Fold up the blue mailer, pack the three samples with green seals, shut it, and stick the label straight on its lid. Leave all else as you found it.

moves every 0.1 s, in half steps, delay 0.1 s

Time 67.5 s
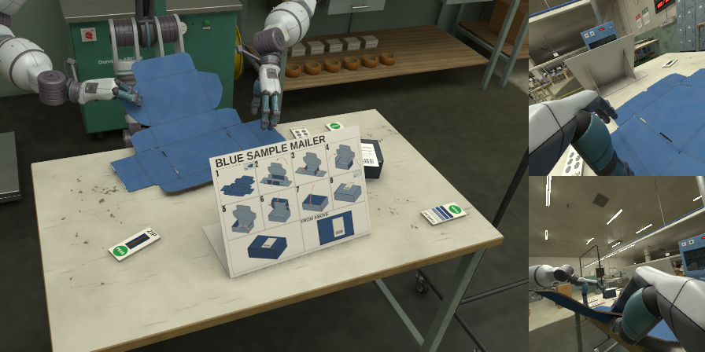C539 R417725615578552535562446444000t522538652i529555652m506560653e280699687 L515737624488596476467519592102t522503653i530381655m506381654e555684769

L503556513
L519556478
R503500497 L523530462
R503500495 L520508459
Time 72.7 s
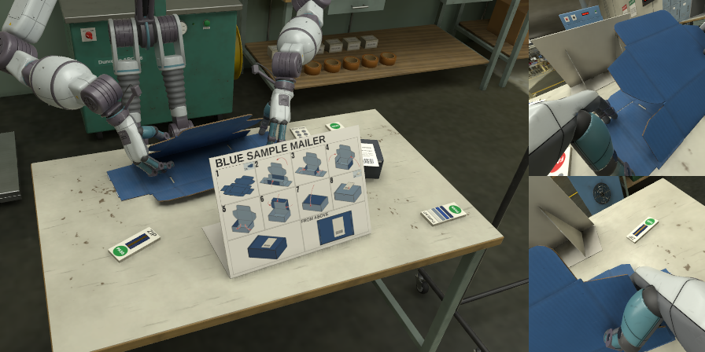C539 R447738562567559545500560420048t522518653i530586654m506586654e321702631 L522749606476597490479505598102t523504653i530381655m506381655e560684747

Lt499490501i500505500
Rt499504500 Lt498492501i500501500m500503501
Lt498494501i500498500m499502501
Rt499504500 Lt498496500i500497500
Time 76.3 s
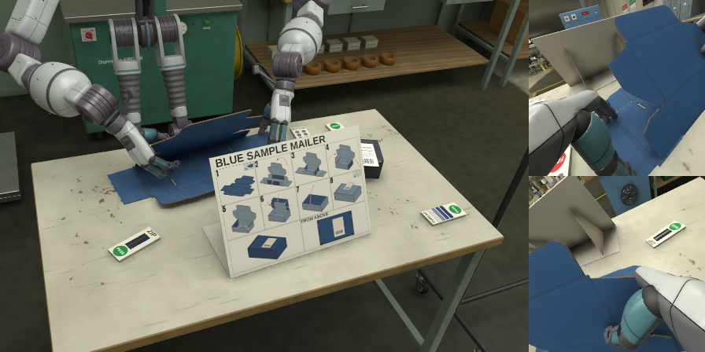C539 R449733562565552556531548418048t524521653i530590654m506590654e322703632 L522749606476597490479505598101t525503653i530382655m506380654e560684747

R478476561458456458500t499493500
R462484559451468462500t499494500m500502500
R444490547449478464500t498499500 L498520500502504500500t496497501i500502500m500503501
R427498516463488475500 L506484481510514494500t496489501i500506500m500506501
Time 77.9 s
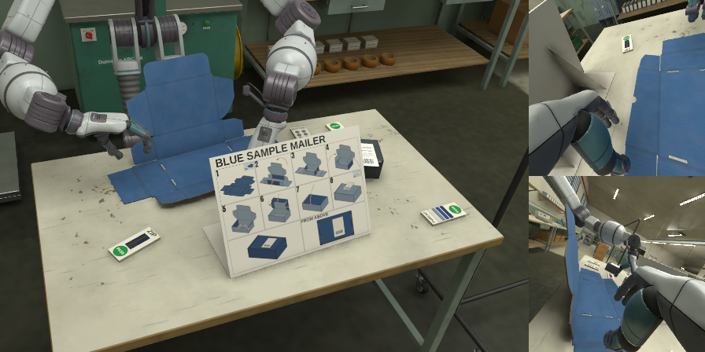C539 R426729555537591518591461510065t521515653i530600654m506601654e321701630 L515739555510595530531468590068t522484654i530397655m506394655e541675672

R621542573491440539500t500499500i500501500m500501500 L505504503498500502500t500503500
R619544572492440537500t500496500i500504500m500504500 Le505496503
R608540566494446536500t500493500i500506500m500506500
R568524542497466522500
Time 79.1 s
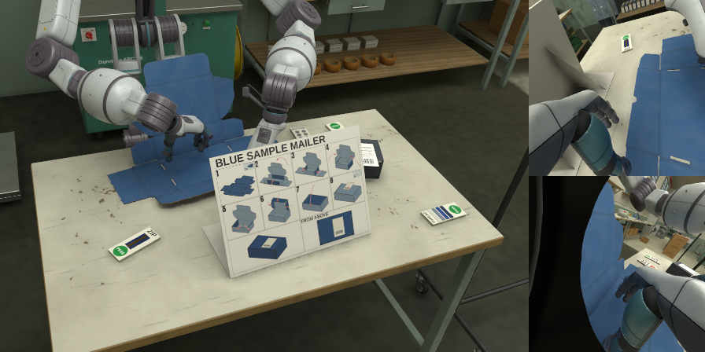C539 R458741575490598518576496565083t521506653i530610655m505610654e358694611 L516739556510595529531469590074t521489653i530395655m506394655e542675673

hold
hold
hold
Re494492492
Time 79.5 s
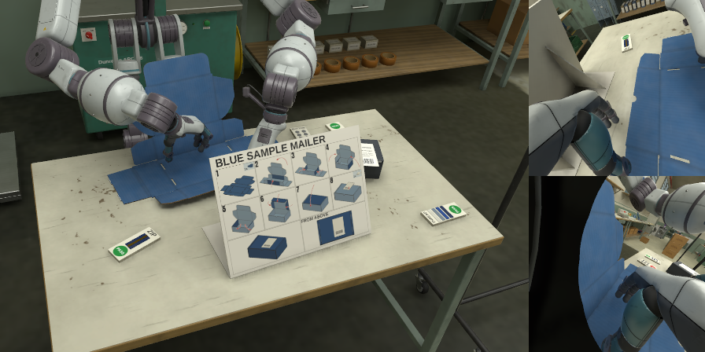C539 R458742575490598518576496564083t521506653i530610655m505610654e358694611 L516739556510595529531469590074t521489653i530395655m506394655e542675673

R502500502e486476480
Re480464471
Re478460468
Re480462471
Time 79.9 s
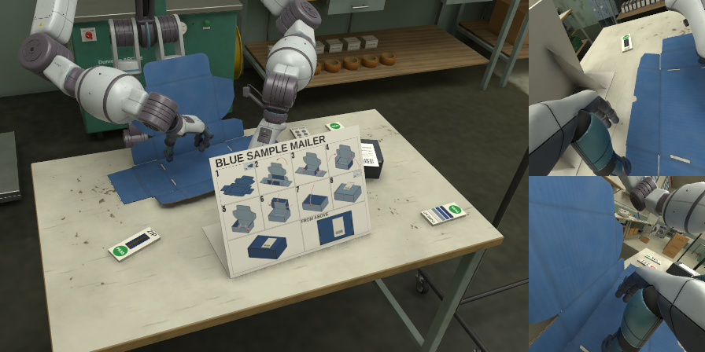C539 R458741575490598518576496565083t521506653i530610655m505610654e356690608 L516739556510595529531469590074t521489653i530395655m506394655e542675673

R498502500e483466476
Re491480486 L500500500
hold
hold
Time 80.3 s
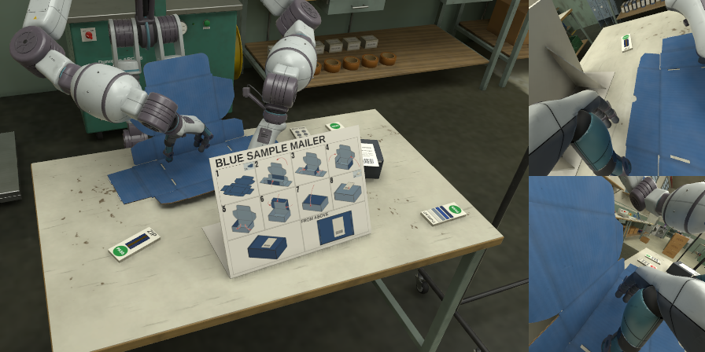C539 R458742575490598518576496564083t521506653i530610655m505610654e353683603 L516740556510595529531469590074t521489653i530395655m506394655e542675673

hold
R500522500 L495512505t500499500i500501500m500502500
R498544502 L489528514t500497500m500501500
R497556503 L486538517t501487499i500508499m500504499
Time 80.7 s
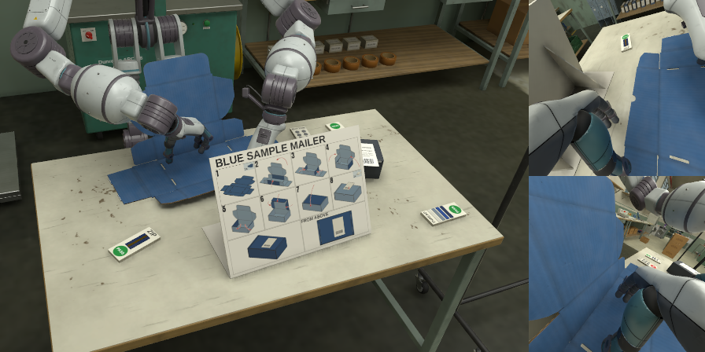C539 R458744575490598518576496564083t521506653i530610655m505610654e353683603 L515741557510595529531469590073t521489653i530395655m506395655e542675673

R500548500500498500500 L486530515t500498500i500502500m500503500
R502528500 L483518521t500499500i500501500m500501500
R498528502 L482508527t500491499i500507500m500505500
Rt497501500m499502501 L484492523t500499500i500501500m500501500
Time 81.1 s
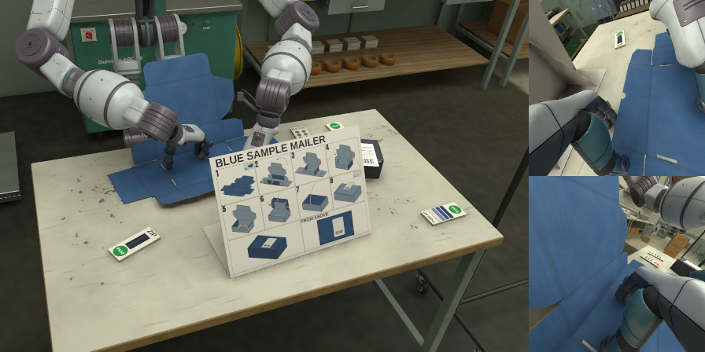C539 R458749575490598517576496565084t524504653i530610655m506609653e355685605 L512746561510595529531469590065t522484653i530398655m506398654e542679676

L484478517502500500500t500498500i501500500m500504500
Rt496502500m498502502 L482472516506502499500t499500500m500505500
Rt495502500m498503502 L480468514509506498500t500498500i502500500
L483466513509520496500i502503500m500501500
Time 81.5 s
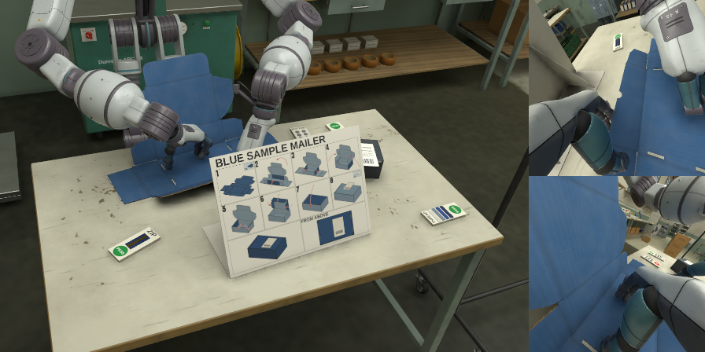C539 R458749576490598517576497565085t524504653i530610655m507609653e355686604 L509741565511595531530468590059t521479653i528395654m506403654e544679680

Rt495503500 L482468516511534496500t501491499i502508500m500501499
Rt494503500m498503503 L481470520511542496500t501481497i501515500m500504499
Rm498504503 L479476522511544498500t502472493i501520498m500508498
L481486522514544503500t501480495i501515498
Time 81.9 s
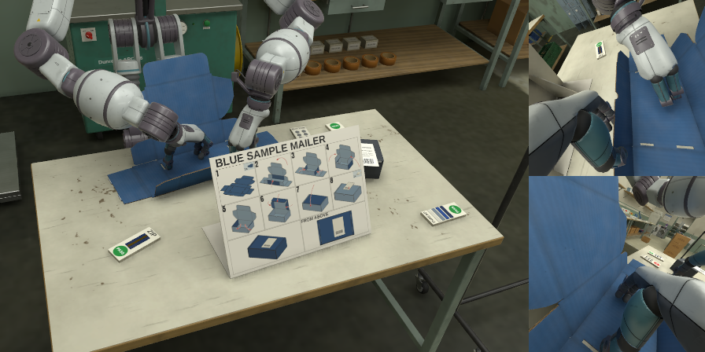C539 R458749575490598517576496565084t523505653i530610655m507610654e354686605 L506735570521592533548461578041t522466651i529403654m506407653e545675677

Rt494503500m498504502 L485492521516542510500t499514503i501500500m500499501
Rt493503500 L483500523512540509500i502503501m500498502e497488487
Rm497504502 L478506524507540506500m500500502e501492494
L479512522503538505500i502505500m500503500
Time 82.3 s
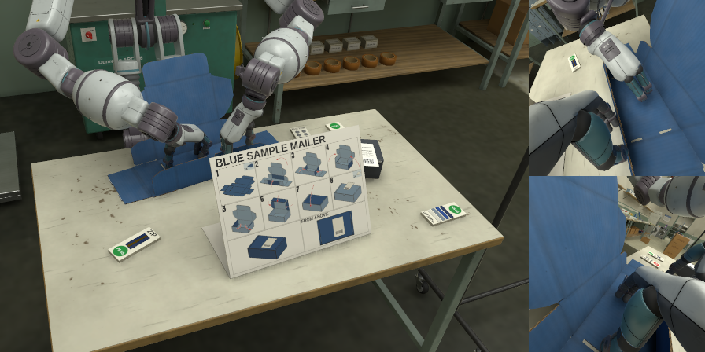C539 R458749575491598517576496565084t523506653i530610655m507610655e354686605 L502734575527591533570458558043t523471653i528405655m506409654e545673675

Rt493502500 L480520518501532504500i502506500m500505500
Rm497504502 L485520513502518502500i501506500m500504500
Rt493502500 L490518510t499499500i501501500m500499500
L495514505t500491499i501503499m500501499
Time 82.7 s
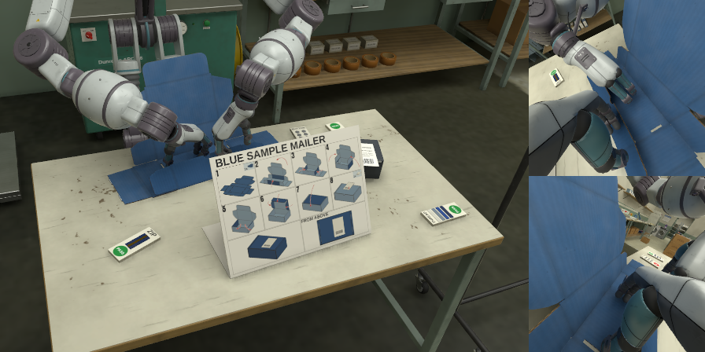C539 R458749576491598517576496565084t522506653i530610655m506610655e354686605 L498737578531591527580459545041t522475653i529413655m506414654e545674675

L500510502500502502500t501481496i501508498m500504498
Rm497504501 L509500488488502506500t502474494i501513497m500508498
L523490472477500511500t502478494i501513497m500508498
L538490459472498522500t501484496i500510498m500508499
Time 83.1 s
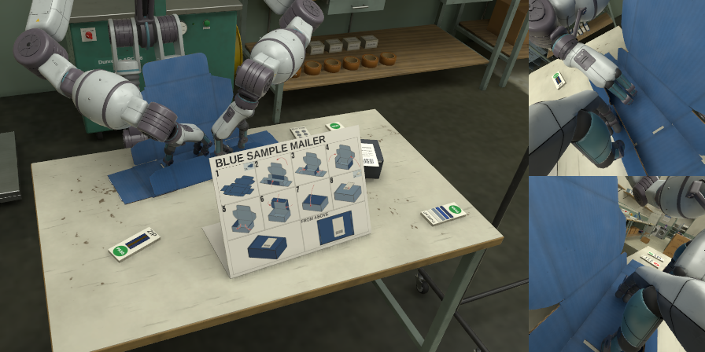C539 R458749576491598517576496565084t522506653i530610655m506610655e354686605 L498737577529593521581464547012t523454649i529424652m506418652e545675677

L549500454474498535500i500507499m500507499
L561514456476500542500t500494498i500506499m500506499
L572524463477500540500t500498500i500504499m500504500
Rm498504501 L599530477484498527500t499504503i500500501m500501502
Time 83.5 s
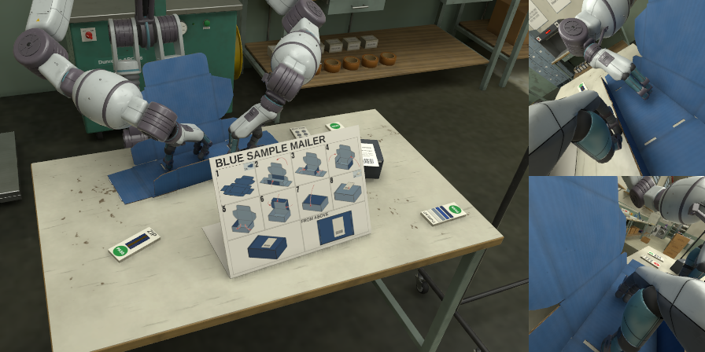C539 R458749576491598517576496565084t521506654i530610655m505610655e354686605 L507737568504600503586494551000t523445647i529430651m506427651e548679685

L615530491491498514500t499510504i501497502m500498502
L580520498494498507500t499512504i501495502m500498502
Rt493501499 L529512498t499510504i501494503
Lt499505502i500496501m500498501
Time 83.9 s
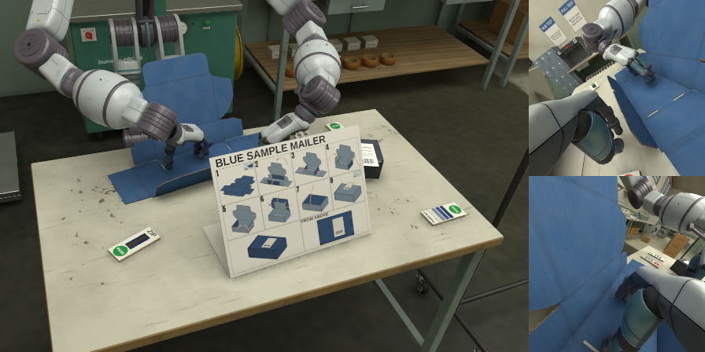C539 R458749576490598517576496565084t522506654i530610655m506610654e354686605 L524741567493600496585508552009t522455651i530426653m506426654e549681689

Lt501492498i500504499m500502499
L501504494t500500501i500502500m500500501
Lt500502501
L503504495
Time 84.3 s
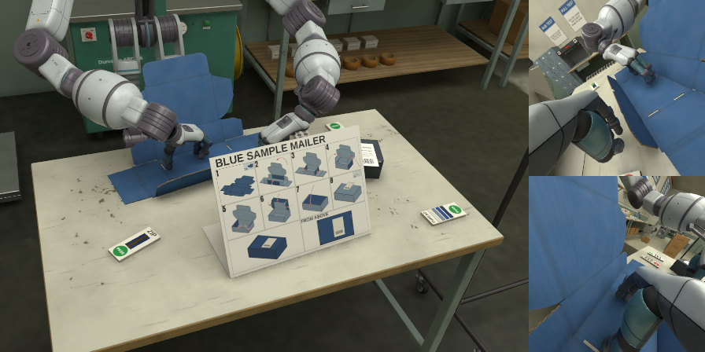C539 R458749576491598517576496565084t522506653i530610655m506611654e354686605 L524741567494600496585507552008t522455653i530426654m506426654e549681689

Rm498504502 L502504490t500502500
hold
L501506494
Rt492501500
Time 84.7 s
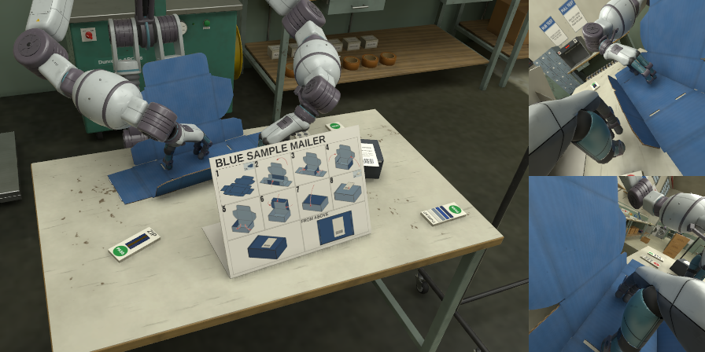C539 R458749576491598517576496565084t522506653i530610655m506611654e354686605 L524741566494600496585507552012t521458653i530425655m506425655e548681688

hold
R503524495i500501500 L508504502500500502500t500498500i500502500m500503500
R512506474 L529500527493500513500t500497499i500502499m500502499
R524492450 L547502548486498524500t501489497i499507498m500504498e525514569
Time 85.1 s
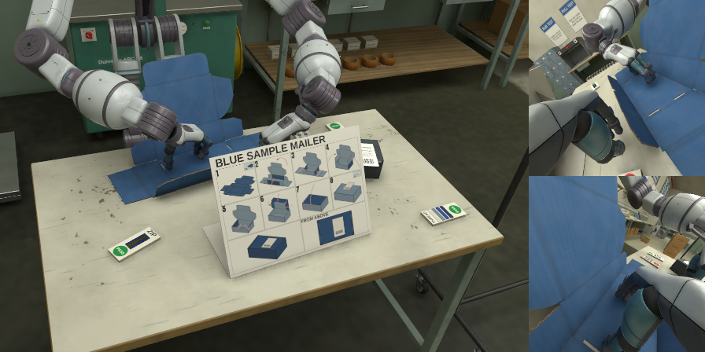C539 R458749575490598518576496565084t521506653i530610655m506612655e354686605 L525741567493600495585509551010t521458653i530426655m506427655e549681689

R540494423502498502500t496499500 L541530546487498522500t500498500i500501500m500501500
R546502416t505502500i500497500m501500499 L518552529493498515500t501494498i500504499m500503499
R529528443t507509500i500493500m502497498 L499544514498500508500t501489496i500507497m500505498
R510544474t506498500i500501500m502501499 L491518512499500504500t500502500i500499500m501500500
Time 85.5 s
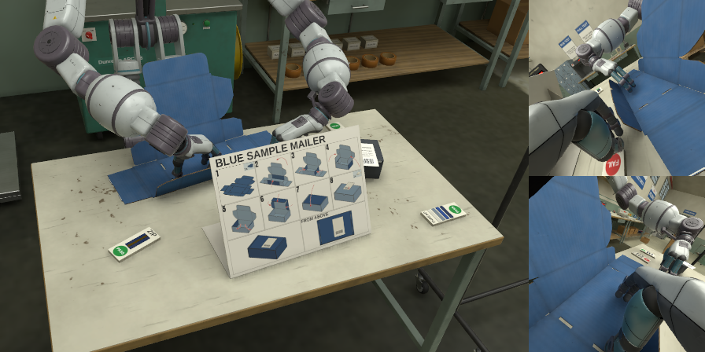C539 R466749560490598519575495566084t517507653i530609655m505614655e370680600 L531747575480597488582524551000t522451651i530431653m506430654e551685700

R497538493t501497500i500503500m501498499 L469502546494500509500t499507503i500496502m500497502
Rt498500500i500501500 L447508580490500516500m500496502
Rt498506500i500494500m499495500 L438508576489500520500
R494536501 L434502548489500520500i500499500e494530570
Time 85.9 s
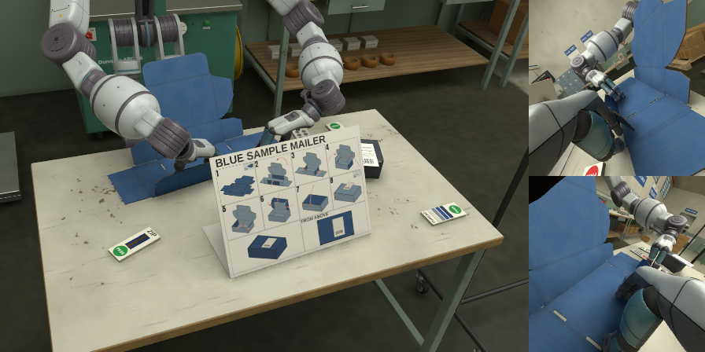C539 R467749558489598517575497566082t524509653i530609655m507614653e376678600 L523747586473595483580533550006t521455653i530428655m506428655e551690711

Rt498505500i500498500m499497501 L424502518490500516500e487526540
Rt498502500i500502500 L419502496493500511500e480524514
Rt497500500i500503500 L419504476e476522486
Ri500503500 L430502457500502502500i500501500e475518464
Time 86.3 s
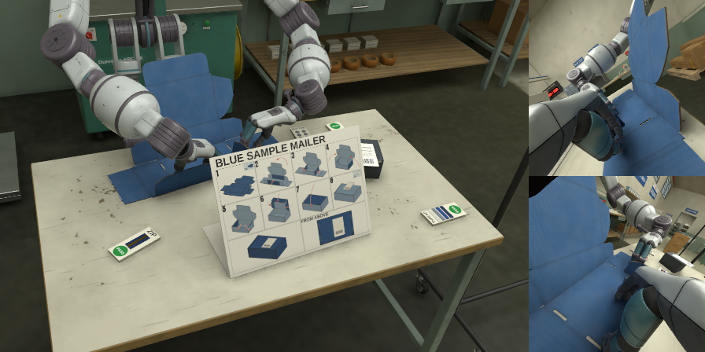C539 R467750558490598516575497566080t524510653i530606655m507615653e375679600 L506747590464590477576543548007t521456654i530427654m506428654e548696721

Rt497498501i500503500m499497502 L440502437e472514442
L450494441502502502500
L468456497507504506500
Rt497498500 L493428558512506509500
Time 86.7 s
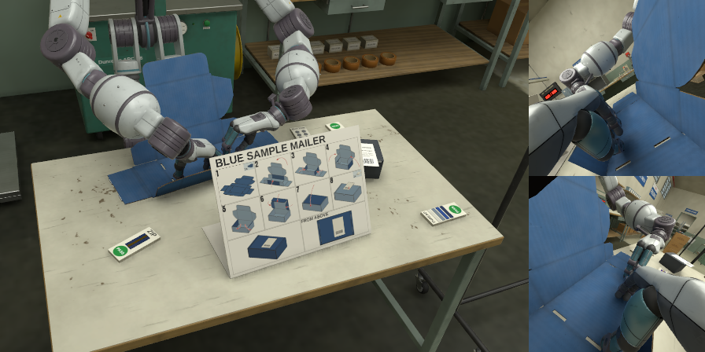C539 R467749558490598517575497566081t524509653i530609655m508614654e375679600 L493745580462590478576544547007t521456654i530428654m506428654e543699711

Rt497497500i500501500m498498501 L538426587512508511500
L570450590514508511500e553460565
Rt497497500 L590480590516510512500e545462566
L596506594515510514500e535468563
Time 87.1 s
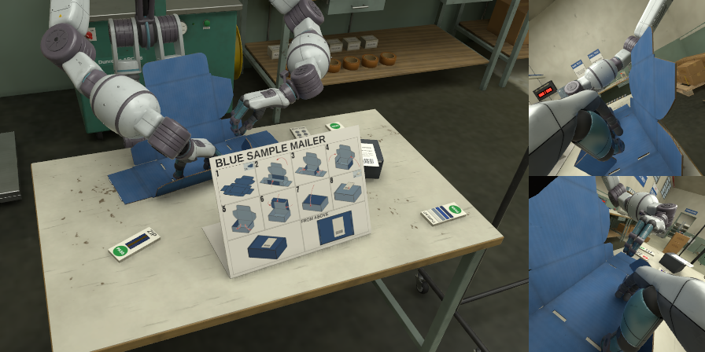C539 R467749558490598516575497566082t524508653i530610655m507613653e375679600 L502731599455589488576545547007t521456654i530428654m506428654e552692722

L594526599515510514500
L585532593514508511500
L553522555509506506500
L521510515
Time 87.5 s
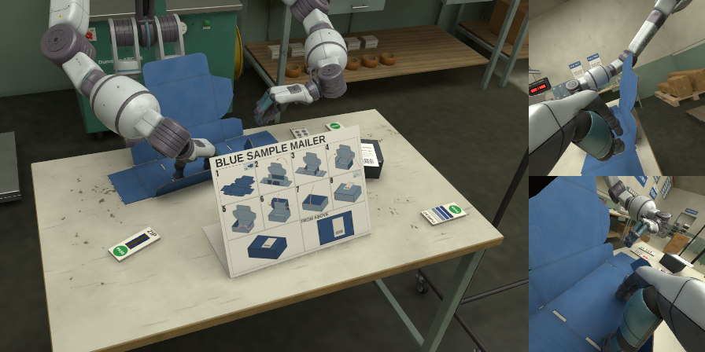C539 R467749558490598516575497566082t524509653i530610655m507613653e375679600 L519736619447585498575547547007t521456654i530429654m506428654e558687736

hold
L501504496
hold
hold
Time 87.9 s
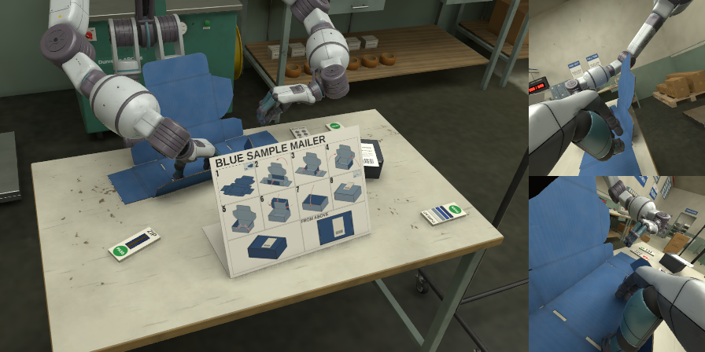C539 R467749558490598517575497566082t524509653i530610655m507614654e375679600 L520736620447585499575547546007t521456654i530429654m506428654e558686736

L502502498
hold
hold
R491532504502498498500 L498508502
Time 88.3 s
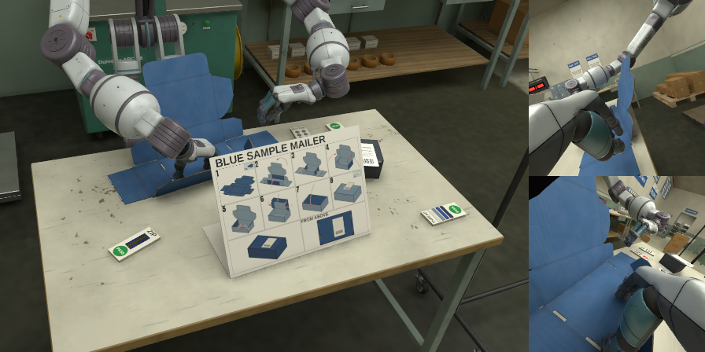C539 R467749558490598517575497566082t524509653i530610655m507614653e375679600 L520735620447585499575547546007t521456654i530429654m506428654e558686737

R479514522494490490500e445516506 L476526532502500500500
R463494547484480482500e395522509 L454546566
R443492577479474477500 L438550582500500498500
R435498598477474476500t501498500i500501500m500498500 L433542577500500498500e495494567
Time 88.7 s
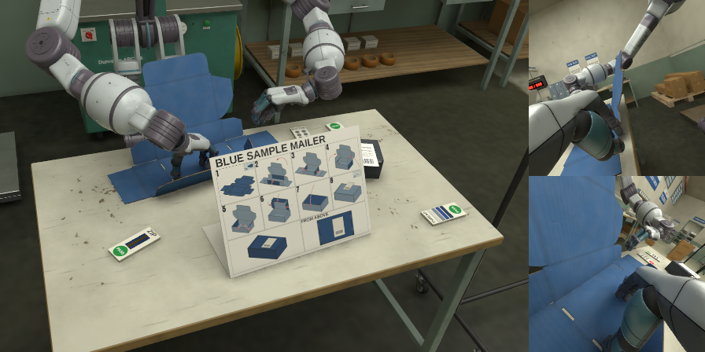C539 R463749564497600507568497573084t521507653i530610655m506612654e364681600 L514742629448585500575546547007t521456654i530429654m506428654e558687744

R449522581485482484500 L423528530500500502500e486512524
R476544544495492493500 L418516471499500506500e473536475
R495542511 L460510421499500506500e470542432
R496538501 L522508396e480530409
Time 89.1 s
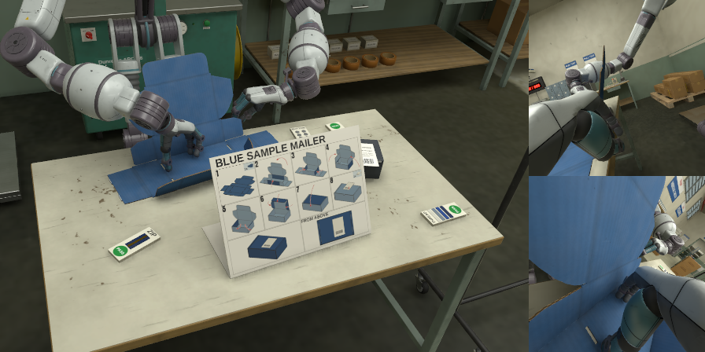C539 R456750576507600496560499580084t522505653i529608654m506611654e344687607 L498746632446584499575548546007t521456654i530429654m506428654e555689750

Ri501503500 L540508398e485522404
L521506406e483518412
R495538503502498500500t499500500i501504500 L495502415500500502500
L473502420497500503500
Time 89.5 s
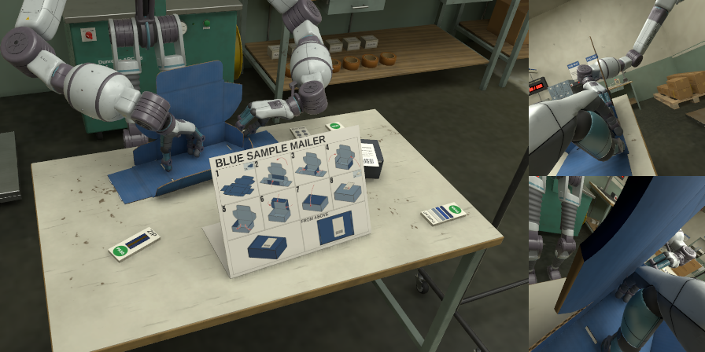C539 R456750576506600497560499580084t522505653i530608654m506611654e344686607 L503747612445584499574549546007t521456654i530429654m506428654e551695731

L454504432497500503500
Ri501505501 L441502445
Ri501506501 L426502463e479516475
L417498475498498498500i500498500e484514488
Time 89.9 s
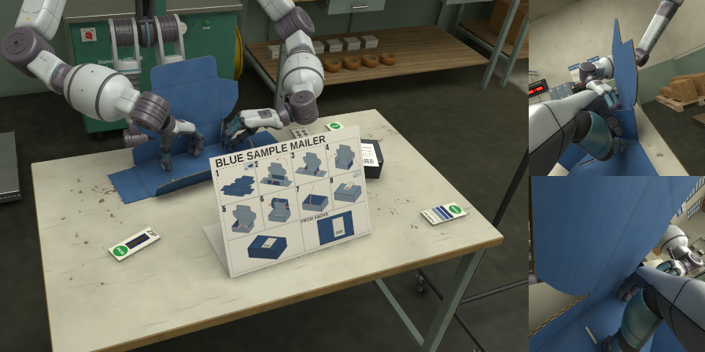C539 R456750576506600497560498580084t522505653i529608655m506611654e344686607 L492747599443582498573551545006t521456654i530430654m506428654e544699718

Rt499500501i502507500 L457466474490492490500t500503500i500495501m500497500e506498508
L510428465480484481500t500501500i500497501m500499500e532476524
Ri502508500 L553412467474480478500t500504500i500494501m500497500e546460533
Ri503508499 L564422480476482480500t500501500i500499500m499500500e545462539
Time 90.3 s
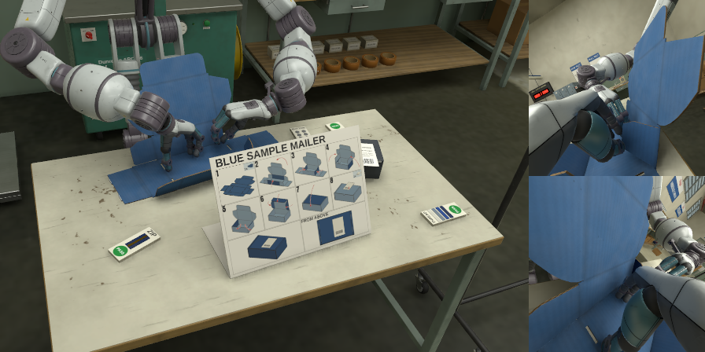C539 R455750576506600497560499580083t521506654i529609655m506611654e344686606 L487737593452587486575548546011t521457654i530426655m506426654e545698718

L580446502484488490500t500504500i500497500m500497500e537468545
Rt499498500 L595470524492496500500t500506500i500496500m500494500e532474548
Ri502508500 L604494538
Ri502507500 L604516546499500504500
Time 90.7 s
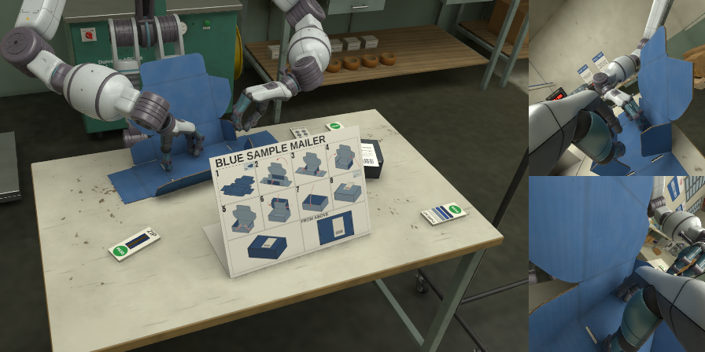C539 R455750576506600497560499580084t521506654i530610654m506611654e344686607 L505726595459587474575548546020t521462654i530422655m506422654e554691727

L598536547499500506500m500499500
L592558548499500506500
L587572549499500504500e499502533
Rt499498499 L584572548499500504500e498500526
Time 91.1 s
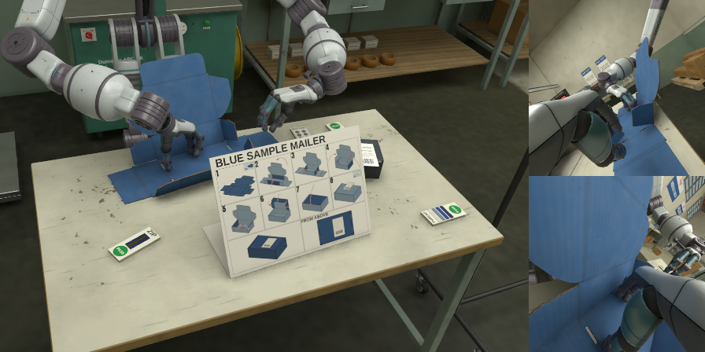C539 R455750576506600497560499580084t521506654i530610655m506611654e344686607 L524735606456585472573552545024t521464654i530420655m506420655e555690737

L558550532
L522526511
Rt499498500
hold
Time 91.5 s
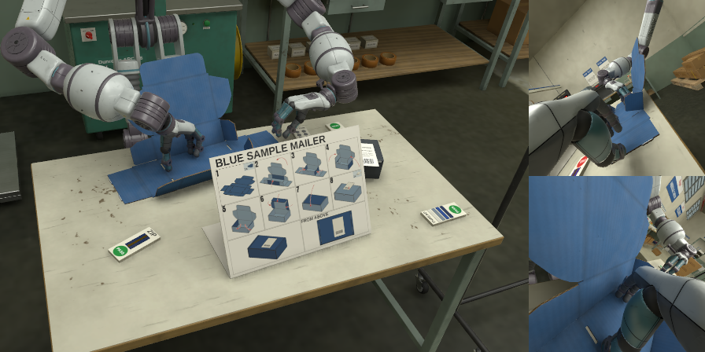C539 R455750576506600497560498580085t521505653i530611655m506611654e344686607 L534743612455584471572554545024t521465654i530420655m506420654e555690740

R497538503
Ri502507499
L501508496
L499520496
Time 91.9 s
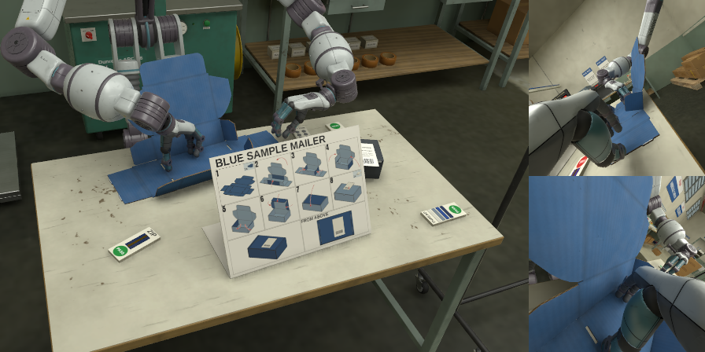C539 R455750576506600497560499580085t522505653i530611655m506611654e344686607 L534742612455585472572553545024t521465654i530420655m506420654e555690740

L497530497
L497536497
Rt499498501 L497530495
L497520495
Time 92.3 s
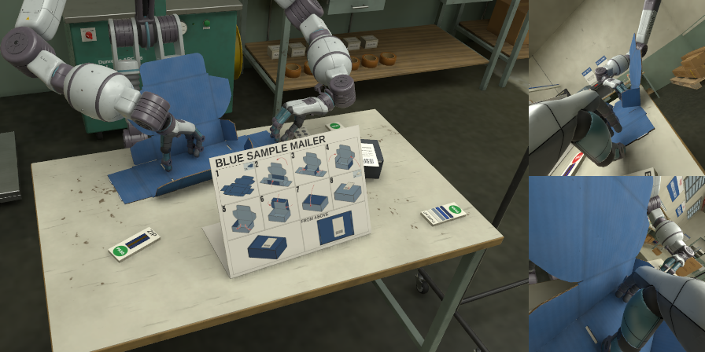C539 R455750576506600497560499580085t522505653i530611654m506611654e344686607 L533747612455585472572553545021t521461653i530420655m506420654e553692739

Ri501507500
Rt499498500 Lt500506501
L497514495t500508502
L497510495t500509502
L495504495t500510502
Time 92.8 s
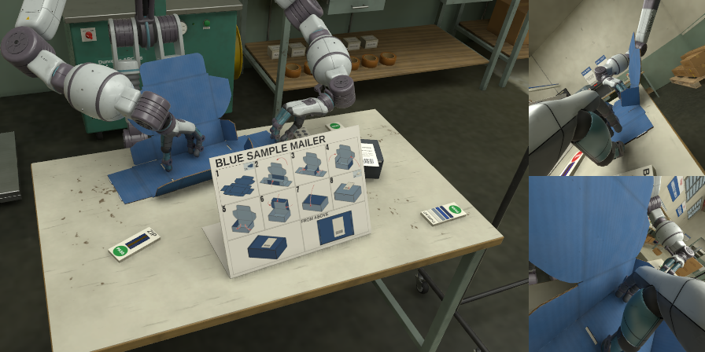C539 R456750576506600497560499580085t521505654i530611654m506611654e344686607 L533748612456585472572553545019t521459652i530420655m506420654e553692739

L490500490t501511502
L477502483499500504500t501510502
Ri501506500 L472506479497500505500
hold
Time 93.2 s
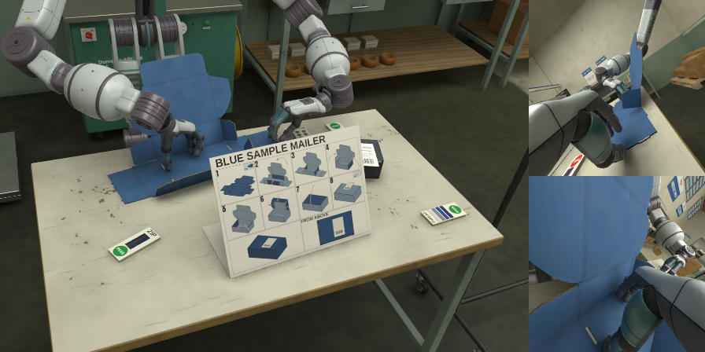C539 R455750576506600497560499580085t521505654i530611654m506611654e344686607 L530747610454584472572554545025t521466653i530420655m506420654e553693739

L495508493496500509500
L501506496489500520500t500501500
L502498498484500527500e476528497
Rt499499499 L502484498481500529500t500498500
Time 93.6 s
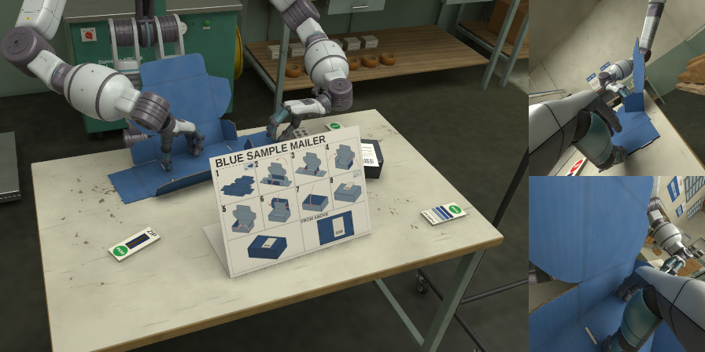C539 R456750576506600497560499580085t521505654i530611655m506611654e344686607 L530745610448579467567562542031t522471654i530420655m506420654e550696738

L499470494483500529500t500495500
L492458490486500526500t500491499
Ri501505500 L481452483489502520500t500488498
L468448476490502516500t500485498
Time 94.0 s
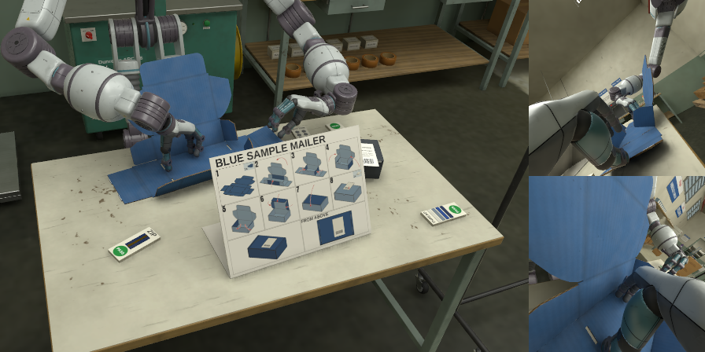C539 R456750576506600498559498580086t522505652i530611655m506611654e344686607 L530737610435564459555576534035t522476655i530420655m506420654e546700738

L454448469491500514500t500484497e488512491
Rt499500501i500505499 L441450460t499488498
L434446454t500493498
L425446450
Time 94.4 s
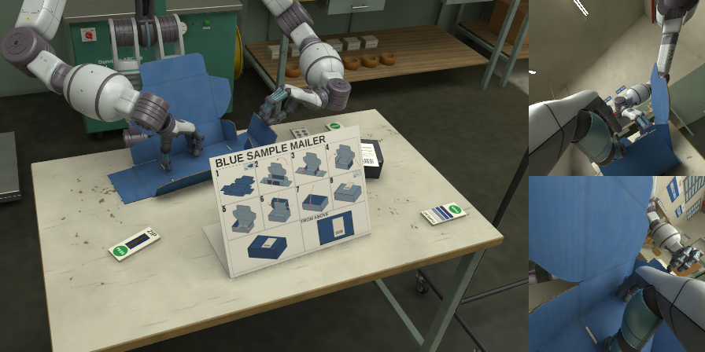C539 R455750576506600497560499580086t521505653i530612655m506611654e344686607 L520724603431558457550581531019t522459652i530420655m506420654e545701737

L420452445t500499500e490508471
L415466442t500501500e486510462
Ri501504500 L415484442t500503501e479516458
L418502445t499504501e470522458
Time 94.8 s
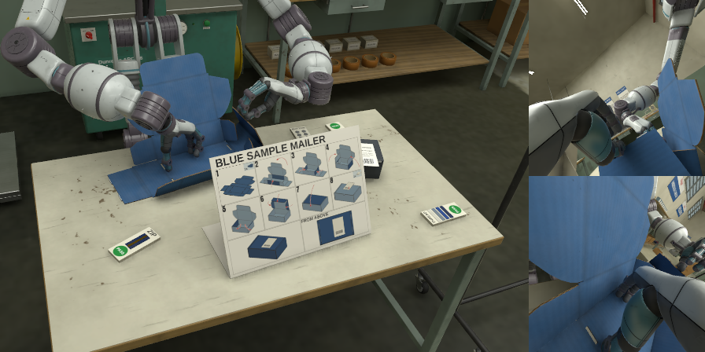C539 R455750576506600497559499580086t521505653i530612654m506611654e344686607 L502715593431558457549582530018t521458652i530420655m506420654e543703731

R489526493505504497500t500502500i500498501m500497500 L427518451t499504501e468524460
R473498475512514492500t500508501i500494501 L436530455t500505501e465524463
R452472456518520486500t502518500i500485501m500494500 L447542461t500505501e464522467
R436456447522524483500t503528498i500478499m500490499 L457550472
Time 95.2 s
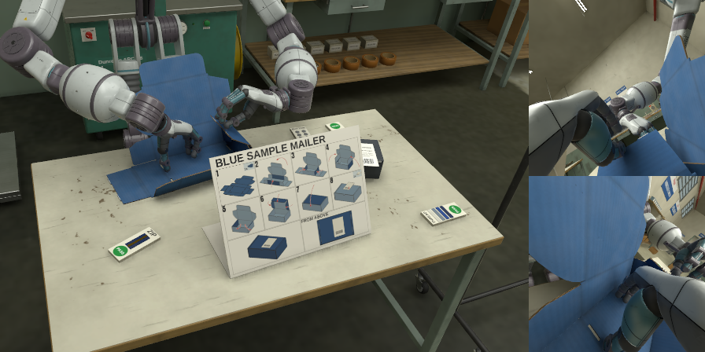C539 R452748573508600500564495576077t520511654i530608655m506608654e342687607 L487719583430557457549582530020t522460652i530420655m506420654e536707722

R423460450522526483500t502524497m500490499 L483532492t499508501i500498499m500498500
R412474453520526484500t500492500i500503499m500497500 L532482524t499511501i500497499m500497500
R409480451520524486500t499484501i500508500m500500501 L577440550i500498500m500498500e551466546
R407482448520524486500 L606438567t499512501i500496500m500496500e562458561
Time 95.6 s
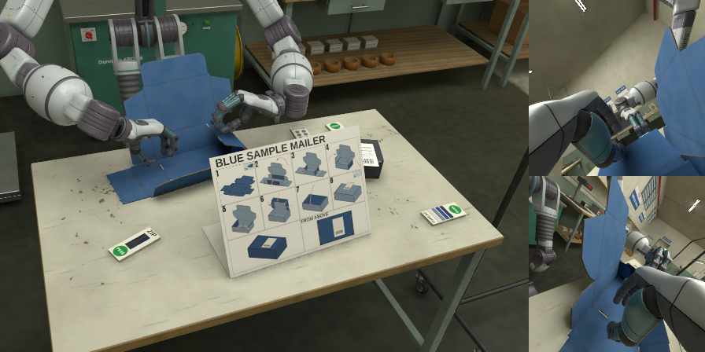C539 R436740562521597512575476561050t522526653i530595654m506600654e328685610 L488718583431557456549582530028t521466653i530418654m506417655e534709720

R421490458517520489500 L606456567506500493500e566448560
R454500477510512494500 L586464554518502473500t500507500i500494500m500495500
L540460530531506456500t501498500i500497500m500498500e588404508
R498506502 L466476494543516448500t501499499i500495500m500495500e549436437
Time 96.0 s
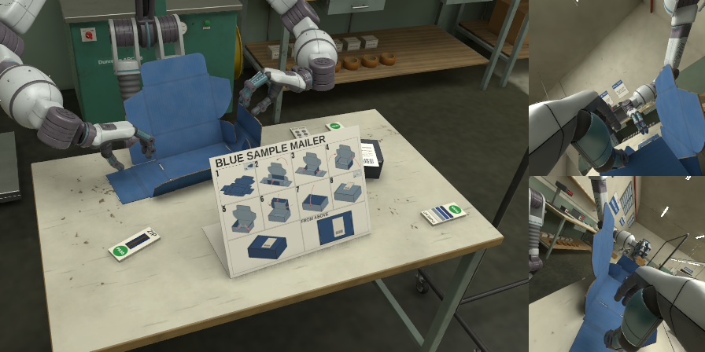C539 R423736555530594518580465549062t521517653i530599654m506600655e319684614 L508707595439570462559572536043t521477654i530413654m506413655e549696732

L409496465551524446500t501498500i500498500m500497500e495482368
L393520447552524444500t500503500i500495500m500494500e453508329
R498504498 L398540442549524446500t500501500i500499500m500499500e440498322
L418572455541518456500t500503500i500496500m500496500e444492358
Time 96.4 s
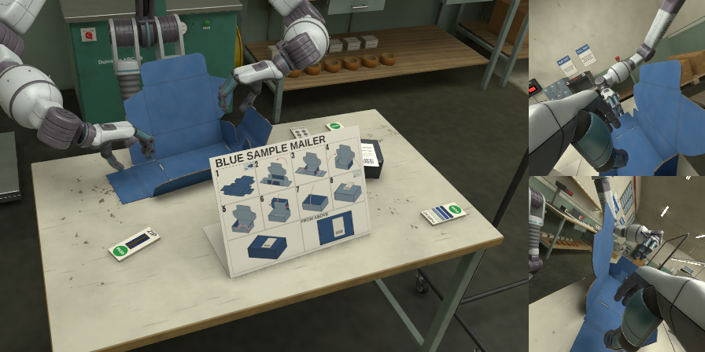C539 R423737555530594518580465549062t521517653i530599654m506600655e319684614 L492710590469595499586528542047t521476653i530409654m506408655e551689710

L444594469526512469500t500501500i500499500m501500500
L469612485512506484500t500504500i500496500m500496500
L483620492t500507500i500494500m500494500
L491612494500500500500i500494500
